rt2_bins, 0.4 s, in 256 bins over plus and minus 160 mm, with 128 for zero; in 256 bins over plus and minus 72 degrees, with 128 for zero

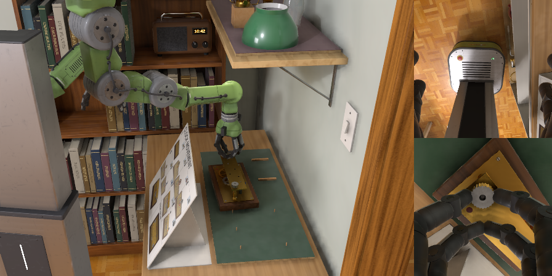R 405 -530 108, 0 0 -100, -39 -92 0, 18, tips 18 -17 146, 18 17 146, -18 6 142, -18 -5 142. L 458 -44 258, 0 0 -100, 0 -100 0, 126, tips 18 74 147, 18 -74 147, -18 -74 147, -18 74 147. Base. Camera -1007 -614 983, 86 10 -50, 11 -99 0

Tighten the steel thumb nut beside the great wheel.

0 137 135 128 128 128 44 248 128 126 129 128 130 129 128 131 129 128 126 129 128 128 128 128 128 128 0 128 128 128 128 128 128 128 128 128 128 128 128 128 128 128
